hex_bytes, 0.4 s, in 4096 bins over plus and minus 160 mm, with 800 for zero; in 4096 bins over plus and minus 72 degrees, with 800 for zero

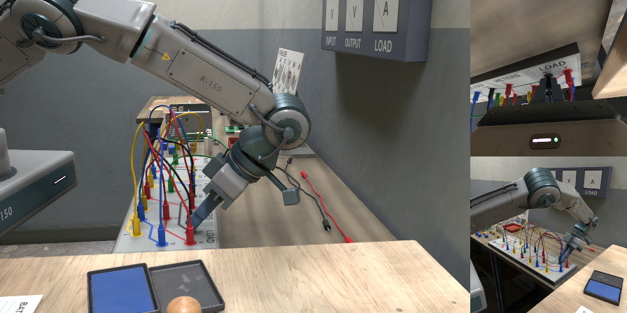R -69 304 726, -63 76 15, -24 0 -97, 11. Base. Camera 354, 0 26 96, 100 1 0

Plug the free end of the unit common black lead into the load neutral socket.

7BF80277D7FC7E1804EF5800800800
